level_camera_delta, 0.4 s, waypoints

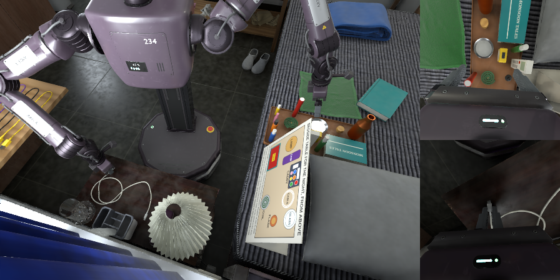R -489 960 411, 0 100 0, 79 0 -62, 9. L 446 721 607, 28 96 -9, -31 0 -95, 110. Base. Camera 973, -1 86 51, 100 1 0

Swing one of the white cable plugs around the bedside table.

R499500500500500500511 L500500500 B500500500
